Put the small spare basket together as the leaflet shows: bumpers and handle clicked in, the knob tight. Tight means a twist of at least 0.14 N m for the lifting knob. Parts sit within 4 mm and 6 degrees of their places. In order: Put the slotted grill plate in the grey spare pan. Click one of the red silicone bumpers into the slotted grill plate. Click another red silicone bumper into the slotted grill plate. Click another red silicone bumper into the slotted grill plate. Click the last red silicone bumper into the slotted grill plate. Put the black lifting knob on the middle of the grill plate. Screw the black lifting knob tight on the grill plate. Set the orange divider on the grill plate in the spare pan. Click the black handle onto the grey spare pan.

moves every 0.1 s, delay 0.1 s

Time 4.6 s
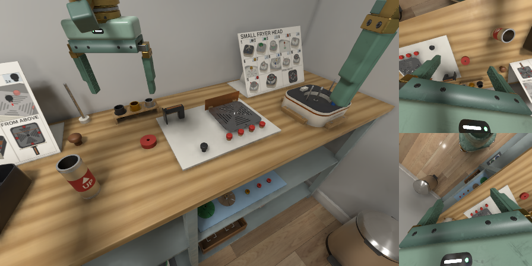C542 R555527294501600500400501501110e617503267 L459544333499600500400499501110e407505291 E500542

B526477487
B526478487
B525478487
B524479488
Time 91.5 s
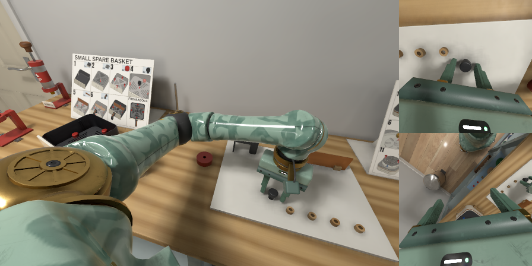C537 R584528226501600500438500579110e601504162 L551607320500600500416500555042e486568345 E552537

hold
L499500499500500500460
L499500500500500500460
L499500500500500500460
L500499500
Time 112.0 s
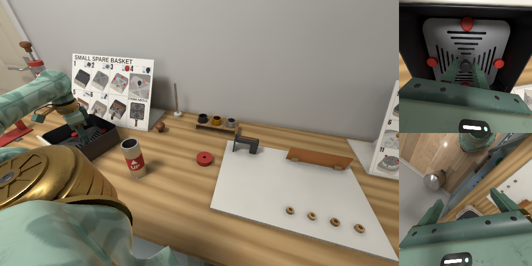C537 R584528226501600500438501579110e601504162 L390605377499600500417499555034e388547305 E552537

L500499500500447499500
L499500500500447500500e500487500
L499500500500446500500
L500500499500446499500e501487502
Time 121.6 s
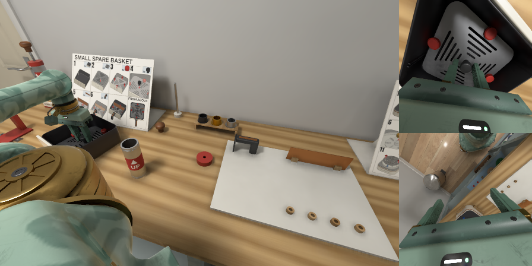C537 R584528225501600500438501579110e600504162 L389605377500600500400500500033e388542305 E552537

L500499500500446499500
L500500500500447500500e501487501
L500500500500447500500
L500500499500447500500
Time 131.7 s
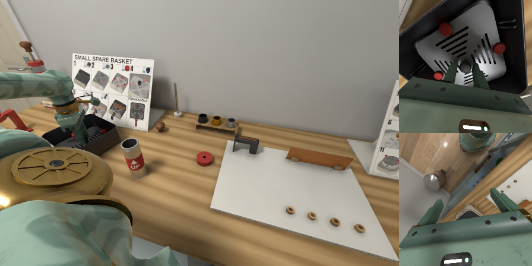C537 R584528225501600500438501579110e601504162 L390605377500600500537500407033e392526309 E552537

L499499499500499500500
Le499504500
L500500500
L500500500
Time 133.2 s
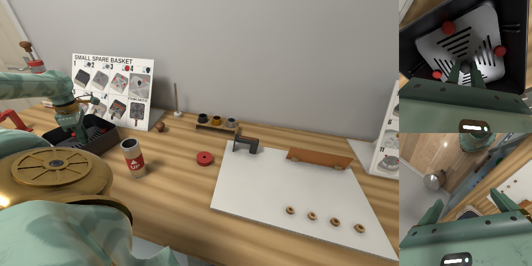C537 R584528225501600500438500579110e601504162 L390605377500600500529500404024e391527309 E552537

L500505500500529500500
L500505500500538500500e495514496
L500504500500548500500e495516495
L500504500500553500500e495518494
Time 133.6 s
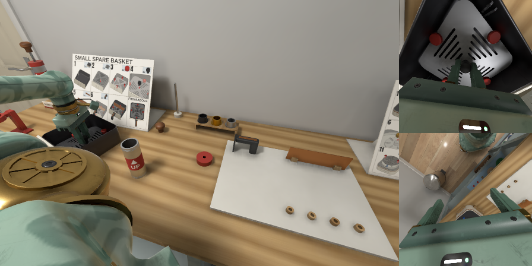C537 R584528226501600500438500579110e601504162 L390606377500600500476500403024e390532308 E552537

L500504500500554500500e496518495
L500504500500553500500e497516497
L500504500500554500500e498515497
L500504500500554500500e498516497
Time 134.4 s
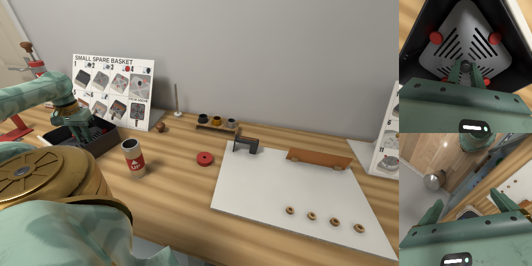C537 R584528225501600500438500579110e601504162 L390605377500600500402500521024e388544306 E552537

L500503500500553500500e500515498
L500503500500554500500
L500503500501554500500e501517500
L500503500501553500500
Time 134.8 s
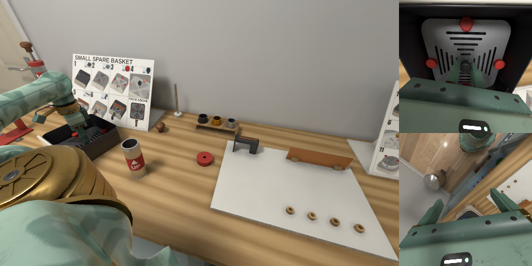C537 R584528225501600500438500579110e601504162 L390606377500600500444500583024e389550305 E552537

L500503500501554500500
L500503500501554501500e501516499
L500503500501553501500
L500503500501554500500e503518498
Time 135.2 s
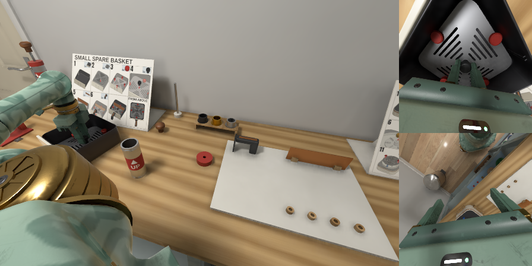C537 R584528226501600500438500579110e601505162 L390606377500600500518500598024e389555306 E552537

L500503499501554500500
L500503500501554500500e504518501
L500503500500552500500
L500503500500544500500
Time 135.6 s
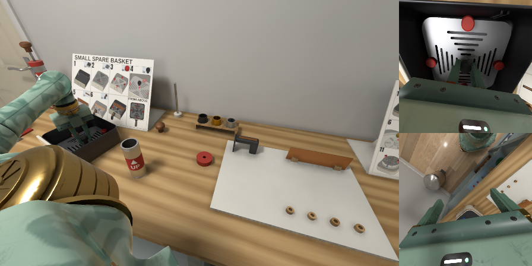C537 R584528225501600500438500579110e601504162 L390606377499600500581501559024e391561306 E552537

L500503500500534500500e503510500
L500503499500520500500
hold
hold
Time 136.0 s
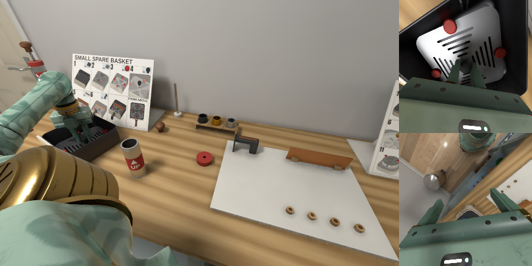C537 R584528226501600500438500579110e601504162 L390606377499600500595501532024e391563306 E552537

L499502499500502499500
hold
hold
L499499499500500500500
L499496500500499500500
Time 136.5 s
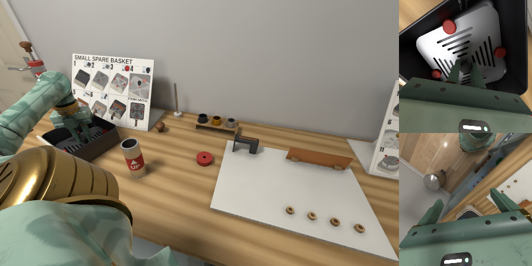C537 R584528225501600500438500579110e601504162 L390606377500600500595500531024e391563306 E552537

L500495500500494500500
L500497500500491500500
L500499500500493500500
L500501500
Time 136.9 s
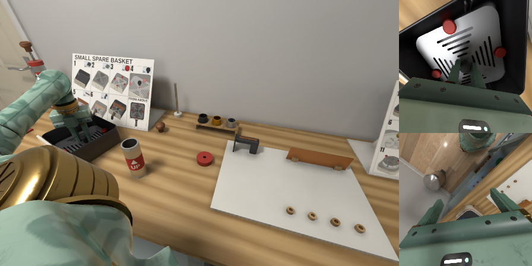C537 R584528225501600500438500579110e601504162 L390605377500600500592500539024e391562306 E552537

hold
hold
hold
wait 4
L500498499500500500513
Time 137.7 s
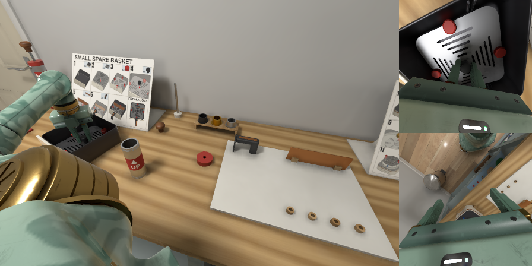C537 R584528225501600500438501579110e601504162 L390606377499600500592500540024e391562306 E552537

hold
hold
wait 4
L500500500500500500464
hold
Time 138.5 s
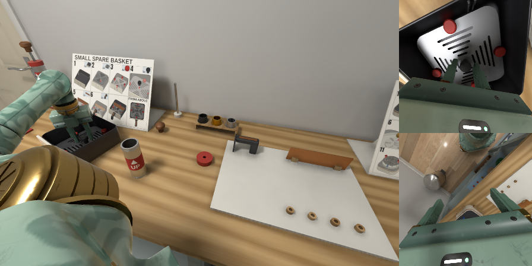C537 R584528225501600500438500579110e601504162 L390605377499600500592500540037e391561306 E552537

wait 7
L499501500
hold
hold
hold
L500503500
L500505500
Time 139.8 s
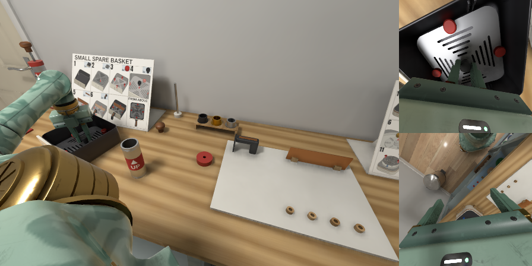C537 R584528225501600500438500579110e601504162 L390605377499600500592501540024e391562306 E552537

L500506500500501499500
L499507500500503499500
L499508500500504500500
L499508500499504500500e502506501
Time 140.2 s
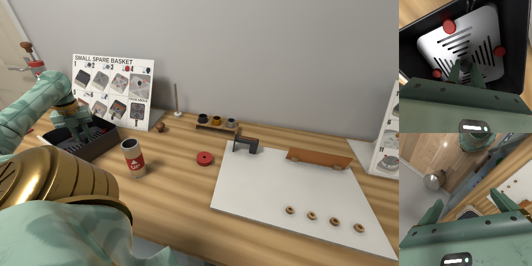C537 R584528226501600500438500579110e601504162 L390605378500600501592500538024e391562306 E552537

L499507500499503500500e502506501
hold
hold
L499505500
L500503500500500500500
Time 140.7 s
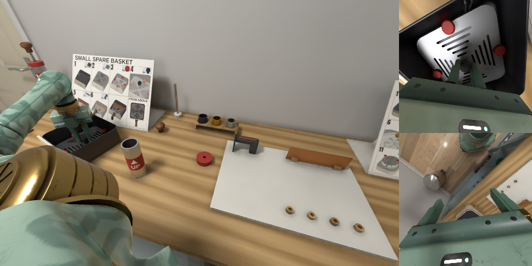C537 R584528226501600500438500579110e601504162 L390605377500600500593500537024e391563307 E552537

L500502500
L500501500
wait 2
L500500500500500500513
hold
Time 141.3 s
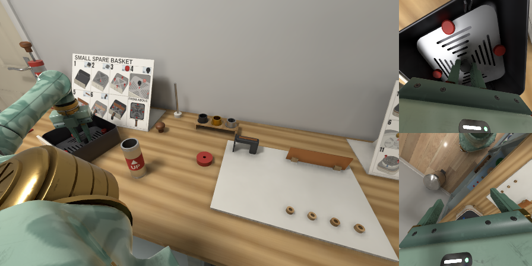C537 R584528225501600500438500579110e601504162 L390605377500600500593500537023e391562306 E552537

hold
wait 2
L499500500
hold
hold
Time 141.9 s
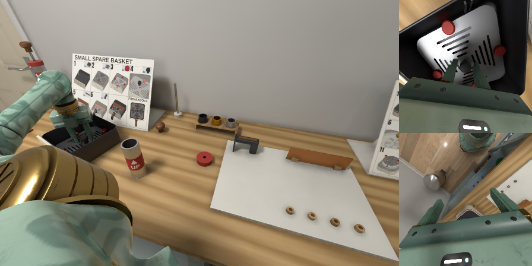C537 R584528225501600500438501579110e601504162 L390606377499600500593500537036e391562306 E552537

hold
L501494500
L501486500
L500477499
L500471499
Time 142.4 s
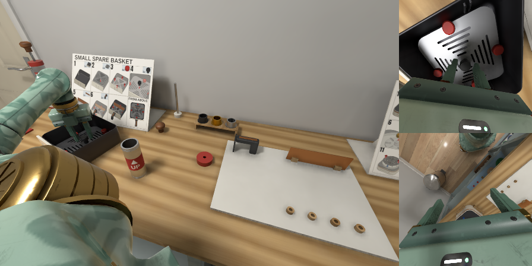C537 R584528225501600500438501579110e601504162 L390602377499600500593500537036e391559306 E552537

L503470499e497484504
L507473499e499485503
Re500500500 L518479497e498487501
L531484495499500499500e498486499
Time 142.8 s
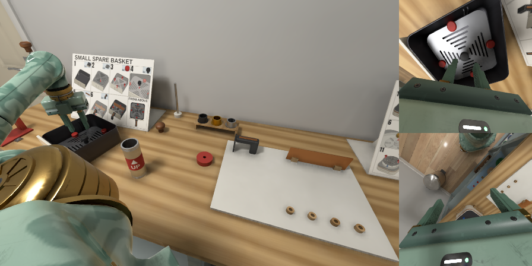C537 R584528226501600500438501579110e601505162 L392590377499600501593500537036e390553307 E552537

L544492493e499490500
L553497492e500492502
L556501491e502493506
L556503490e504493510
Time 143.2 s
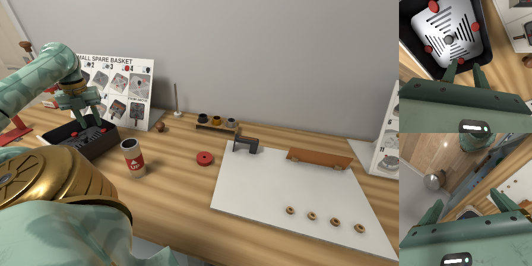C537 R584528226501600500438501579110e601504162 L411587374499600500593500537036e390549308 E552537

L557505491e506494513
L558504491e508493517
L556504491e512494522
L557504491e514494524
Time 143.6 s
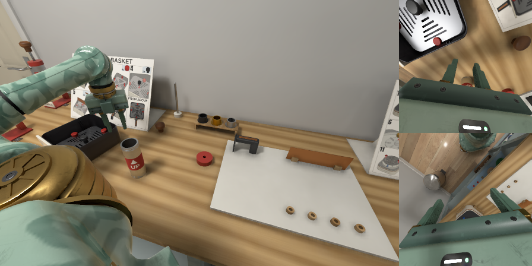C537 R584528225501600500438501579110e601504162 L435588370499600500593500537036e393546314 E552537

L557505491e517495527
L557504491e520495529
L556504491e526494532
L556504491e529496533
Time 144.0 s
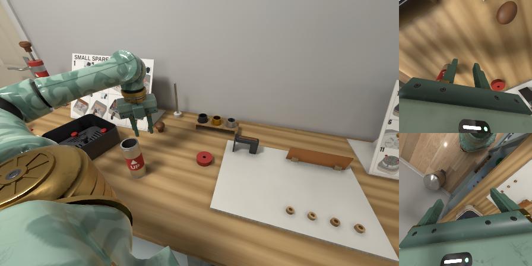C537 R584528226501600500438501579110e601504162 L459591366500600500593500537036e402544327 E552537

L555504491
L552503492
L544503493
L534502494
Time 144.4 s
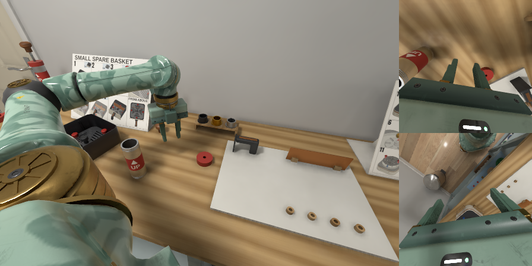C537 R584528226501600500438501579110e601504162 L481592363500600500593500537036e415543339 E552537

L524501496
L515500497500500500500
L507500498
hold
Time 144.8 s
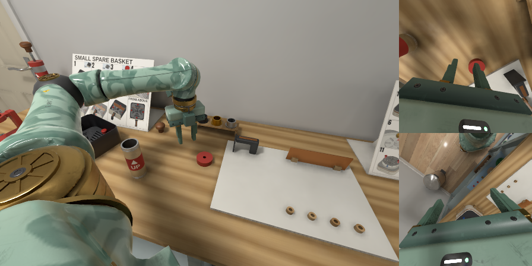C537 R584528226501600500438501579110e601504162 L490593361500600500593500537036e421542343 E552537

hold
hold
hold
L500499500
B503495504
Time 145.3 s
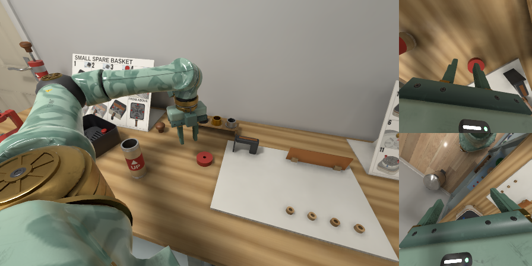C537 R584528226501600500438500579110e601504162 L490593361500600500593500537036e421542343 E552537

B509488510
B516480517
B521474522
L501500500 B524469526
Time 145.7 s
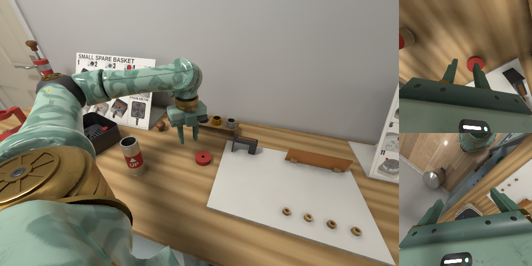C537 R584528226501600500438501579110e601504162 L491593361500600500593500537036e421542343 E552537

B525468527
B523471525
B519476520
B513483514
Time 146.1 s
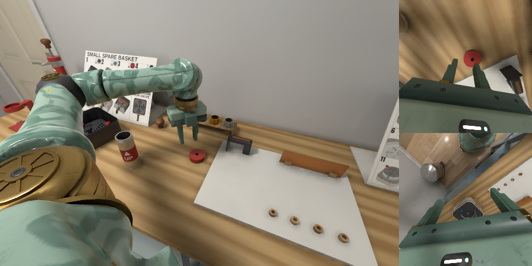C537 R584529226500600500438500579110e600504162 L490593361500600500593500537036e420542343 E552537

B507491508
hold
hold
hold
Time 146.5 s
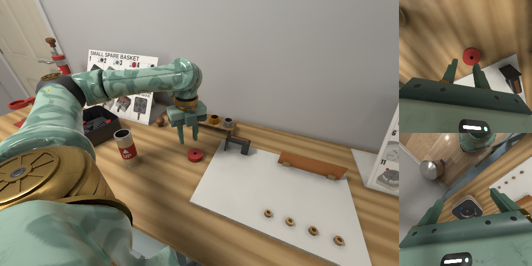C537 R584528226501600500438501579110e601504162 L491593361500600500593500537036e421542343 E552537

hold
L508499498500500500492
L517498496500499500500
L530496493500495500500
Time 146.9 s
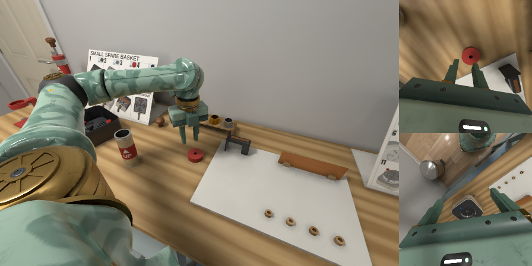C537 R584528226501600500438501579110e601504162 L494593360500600500593500537028e424542344 E552537

L541495491500491500500
L548495490500488500500
L551495489500486500500
L553494488500485500500
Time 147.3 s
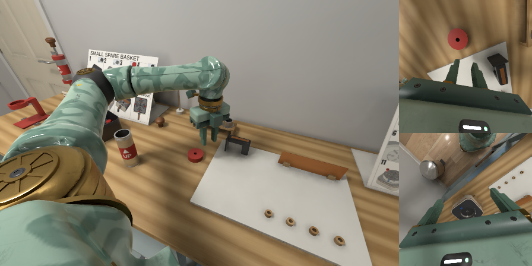C537 R584528226501600500438501579110e601504162 L513591356499600500585500552028e442541351 E552537

L554494488500485499500
L553494489500485499500
L552494489500485500500
L553494488500485500500
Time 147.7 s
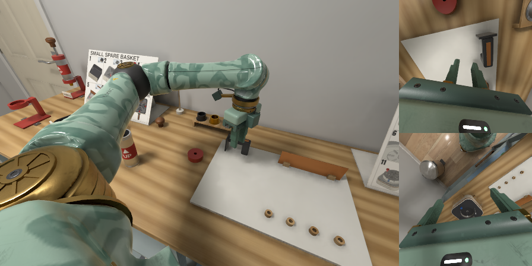C537 R584528226501600500438501579110e601504162 L536588352499600500572501570028e464538353 E552537

L553495488500485499500
L554494489501485499500
L553494490501485499500
L551494489500485499500
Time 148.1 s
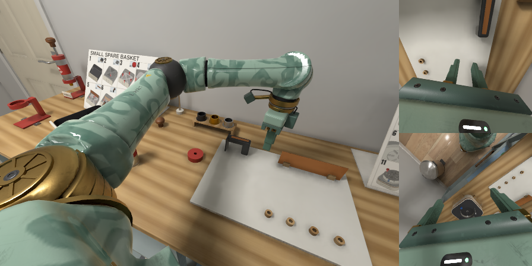C537 R584528226501600500438501579110e601504162 L558586347499600500555500584028e487535349 E552537

L547495490500487499500
L539496492500490499500
L531497494501494499500
L522497496501497499500
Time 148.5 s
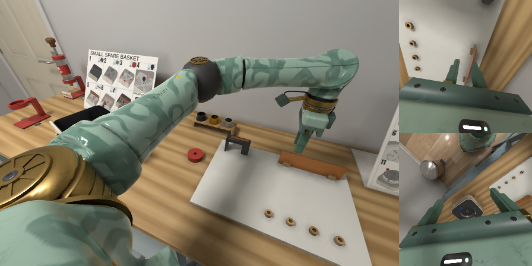C537 R584528226501600500438501579110e601504162 L575585343499600500541501591028e504534340 E552537

L514498498
L506499499
hold
hold
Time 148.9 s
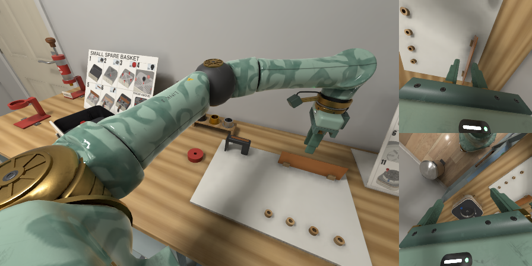C537 R584528226501600500438501579110e601504162 L579584342500600500541500591028e507534337 E552537

L500499500
hold
hold
hold
L499506503
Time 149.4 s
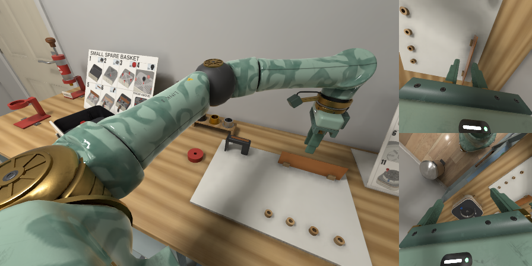C537 R584528226501600500438500579110e601504162 L579584343500600500541500591028e507534337 E552537

L498513506
L497521510e498509503
L496525512500501500500
L497528510
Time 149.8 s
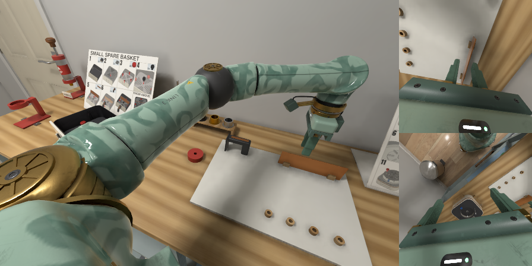C537 R584528225501600500438500579110e601504162 L579591346500600500541500591028e507537338 E552537

L498529507
L499525503
L499519501
L499513500
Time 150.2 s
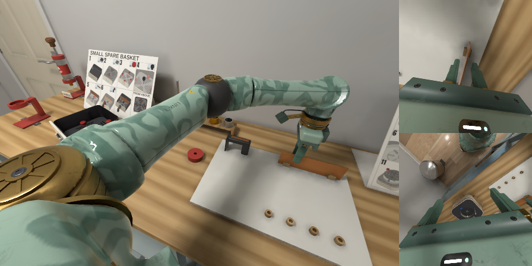C537 R584528225501600500438500579110e601504162 L578602348500600500542500591028e507544339 E552537

L499508500
L500504499
hold
hold
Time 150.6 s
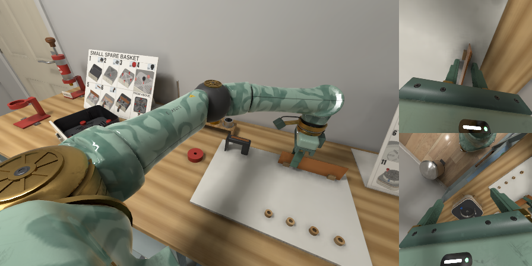C537 R584528225501600500438500579110e601504162 L578605348500600500542500591028e507545338 E552537

hold
hold
L499499500
L499498500
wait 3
L499500500500500500472
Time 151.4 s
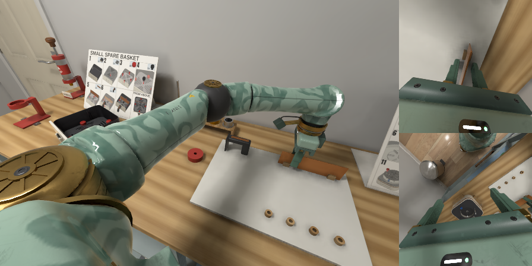C537 R584528225501600500438500579110e601504162 L578605348500600500542500591028e506545339 E552537

hold
hold
hold
L500499499
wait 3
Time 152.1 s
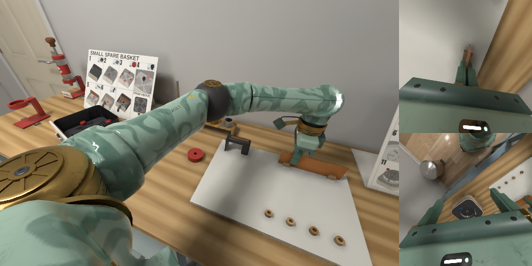C537 R584528225501600500438500579110e601504162 L578605348500600500542500591002e506545339 E552537

L500493500
L499486500
L497477500
L493471501500499500500
L484466504500496500500
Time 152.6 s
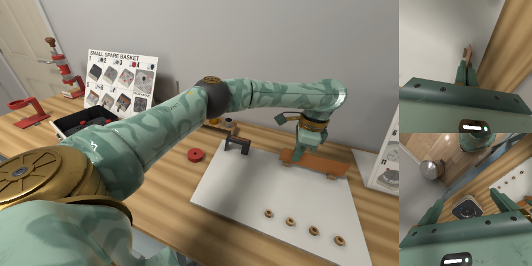C537 R584528225501600500438500579110e601504162 L577598348500600500542500591002e505540340 E552537

L472467507500492500500
L457470511499485500500
L445474514499478500500e446477521
L438480516499474501500
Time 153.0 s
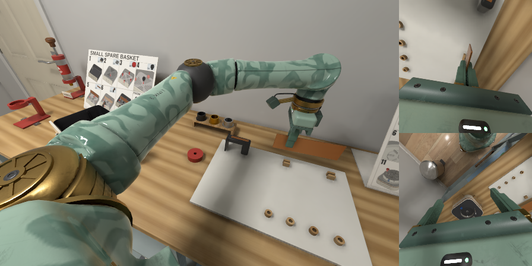C537 R584528225500600500438500579110e601504162 L564586352501600501526499596002e488532348 E552537

L435484516499472501500
L435489516499471501500
L436492516499472501500
L434494516499471501500
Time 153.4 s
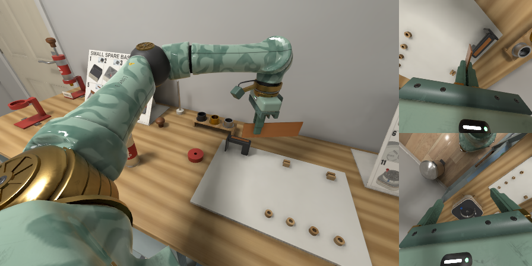C537 R584529226500600500438500579110e601505162 L537580359501600500487500599002e462528352 E552537

L434495516499471501500
L434495516500471501500
L434496516500471501500
L435496516500471501500
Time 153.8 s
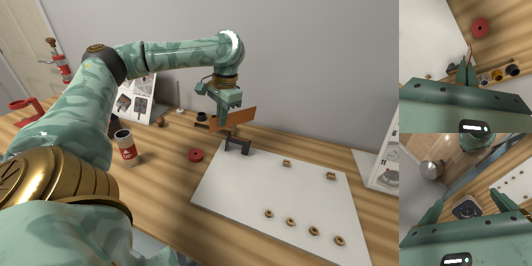C537 R584529226500600500438500579110e601505162 L510578365500600500448500585002e437532349 E552537

L435496516499471501500
L435496516499472501500
L433496516500471501500
L435497516500472501500
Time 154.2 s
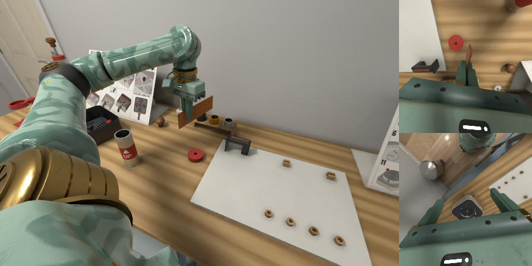C537 R584529226500600500438500579110e601505162 L484576372501600500418501557002e419541341 E552537

L434497517500471501500
L434497517500471501500
L435497516500471501500e476508479
Re499499500 L435497516500471500500e478498479
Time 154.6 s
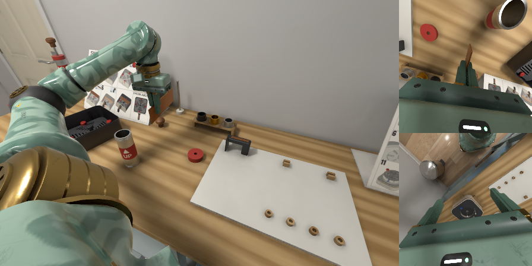C537 R584529226501600500438500579110e601505162 L457575379501600500402501519002e407548332 E552537

Re499500499 L434496516500471501500e480491480
L434497517500471501500e484487482
L435499517501472501500e487486485
L435502516501472501500e491489489
